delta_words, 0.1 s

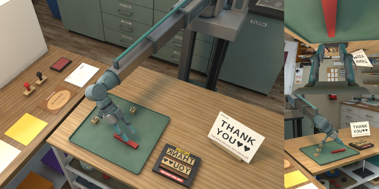R -60 922 624, 55 75 -36, 54 1 84, 37. Camera 997, 0 73 68, 100 0 0

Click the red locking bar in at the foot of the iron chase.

R left 16 down 7 away 10 tipnear 1 tipright 3
